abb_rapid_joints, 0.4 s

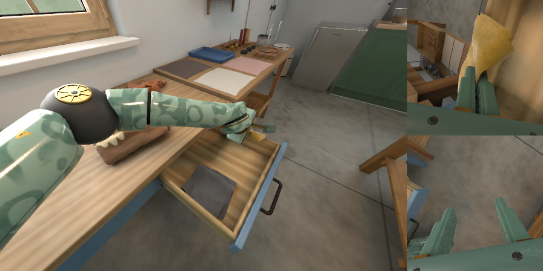R joints 153 77 -93 87 148 -145 -115, 520 -535 1015, 28 -7 -96, 1 -100 8, 51. L joints 118 -10 -109 74 -130 48 -41, 631 -212 768, 49 -50 -71, -53 47 -70, 3. Torso joints 102. Base. Head -6 46. Camera 268 -8 1130, 69 -7 -72, -10 -100 0
T_ROB_R: MoveAbsJ [153.3,77.0,-93.4,86.7,148.0,-145.3,-115.0], vmax, fine, tool0;
T_ROB_R: g_MoveTo 50.6;
T_ROB_L: MoveAbsJ [118.4,-9.8,-109.0,74.2,-129.9,47.5,-41.1], vmax, fine, tool0;
T_ROB_L: g_MoveTo 2.7;
Set_torso [102.1];
Set_base [0.0,0.0,0.0];
Set_head [-5.7,45.7];

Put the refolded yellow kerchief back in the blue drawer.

T_ROB_L: MoveAbsJ [116.3,-8.7,-110.8,76.9,-133.4,47.7,-38.0], vmax, fine, tool0;
T_ROB_L: g_MoveTo 0.0;
